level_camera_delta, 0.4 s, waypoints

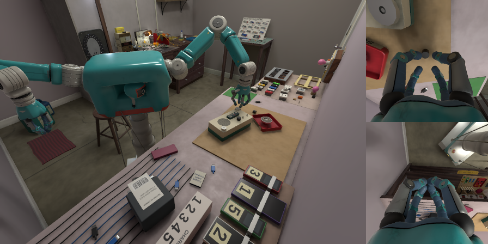R -561 421 521, 1 100 0, 99 -1 16, 5, tips 0 -9 124, 9 0 124, 0 9 123, -9 0 123. L 330 540 883, 0 100 -1, -99 0 12, 33, tips 0 23 123, 23 0 123, 0 -23 123, -23 0 123. Base. Camera 598, -1 60 80, 100 2 0

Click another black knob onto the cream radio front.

R500500500500500500499t500500500i500500500m500500499r500500500 L503534497500500500499t500500500i501500500m500499500r500500500 B500500500
